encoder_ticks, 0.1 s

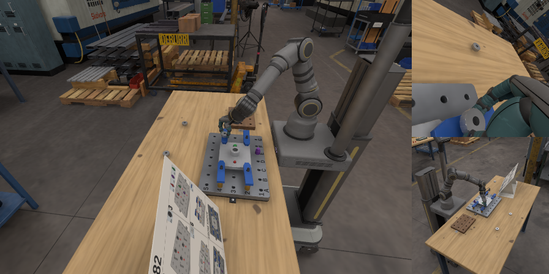R joints 3 19 44 112 -55 70 121, 430 142 82, 0 0 -100, 60 -80 1, 23, tips 9 19 104, 17 55 105, 9 55 105. Torso joints 507. Base. Camera 417 882 633, 10 -78 -61, -99 -12 -1
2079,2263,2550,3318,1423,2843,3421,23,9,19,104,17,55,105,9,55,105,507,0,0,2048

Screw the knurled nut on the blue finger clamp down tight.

2081,2262,2552,3318,1423,2839,3415,8,17,36,99,17,45,102,7,47,102,507,0,0,2048
